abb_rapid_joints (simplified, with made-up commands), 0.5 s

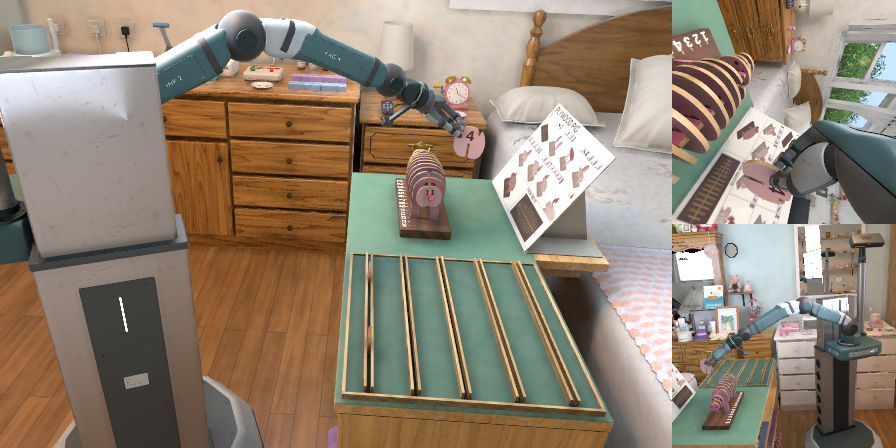R joints 89 55 59 4 -64, 48 -830 255, -53 -59 -61, 73 -69 3, 0, tips 15 39 125, 20 55 125, 4 54 126. Torso joints 591. Base. Camera -1066 -77 706, 81 -32 -49, -34 -94 3
MoveAbsJ [89.1,54.8,59.0,4.5,-63.6], v10, fine, tool0;
g_MoveTo 0.4;
Set_thumb [14.9,39.3,124.6];
Set_index [20.3,55.1,125.2];
Set_middle [4.3,54.4,125.7];
Set_torso [591.3];
Set_base [0.0,0.0,0.0];

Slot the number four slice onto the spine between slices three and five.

g_MoveTo 0.0;
Set_thumb [16.0,55.5,118.6];
Set_index [19.8,44.3,120.7];
Set_middle [4.7,47.5,122.2];
Set_base [-104.7,-12.8,14.3];
